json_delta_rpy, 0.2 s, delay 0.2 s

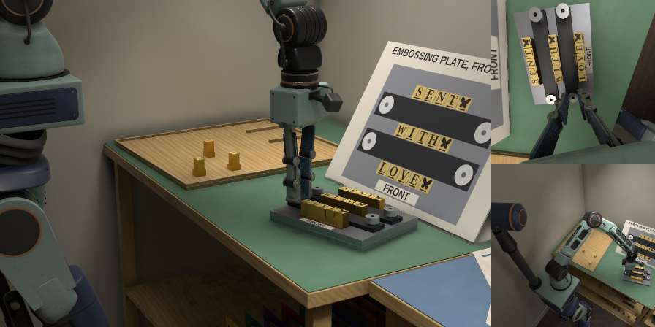R 408 -318 54, 0 0 -100, -91 -43 0, 21. Base. Camera -292 -1476 498, 44 85 -28, 89 -46 -2

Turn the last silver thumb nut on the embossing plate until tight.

{"arm": {"rotation": {"roll": 0.1, "pitch": -0.1, "yaw": 12.0}, "grip": 0.23}}
